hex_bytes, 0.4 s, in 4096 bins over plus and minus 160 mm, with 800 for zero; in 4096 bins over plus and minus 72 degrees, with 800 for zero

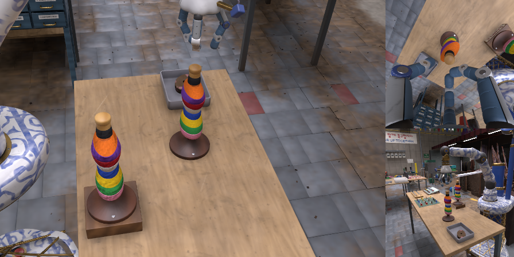R 39 497 830, -1 100 0, -93 -1 -37, 21, tips 0 -40 148, 8 4 136, -6 3 135. Base. Camera 1610, 4 67 74, 100 -6 0

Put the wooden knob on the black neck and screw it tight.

7FC8056BF8048038037E48008347FC8CF87984E73187B84A800800800
